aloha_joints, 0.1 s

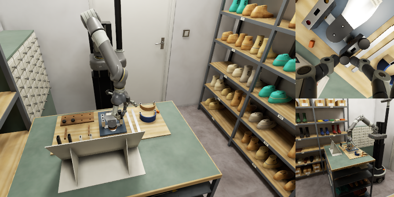R joints 15 47 29 90 -43 59 -126, 667 47 126, 0 0 -100, -69 72 0, 22, tips 0 -24 176, 30 125 157, 0 21 178, -30 125 157. Torso joints 863. Base. Camera 1594 -71 858, -80 25 -55, 27 96 4
[0.269, 0.818, 0.499, 1.570, -0.752, 1.022, -2.198, 0.14, 0.000, -0.024, 0.176, 0.030, 0.125, 0.157, 0.000, 0.021, 0.178, -0.030, 0.125, 0.157, 0.863, 0.000, 0.000, 0.000]

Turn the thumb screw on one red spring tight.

[0.269, 0.818, 0.499, 1.570, -0.752, 1.023, -2.197, 0.04, 0.000, -0.018, 0.175, 0.030, 0.122, 0.160, 0.000, 0.014, 0.176, -0.030, 0.120, 0.161, 0.863, 0.000, 0.000, 0.000]
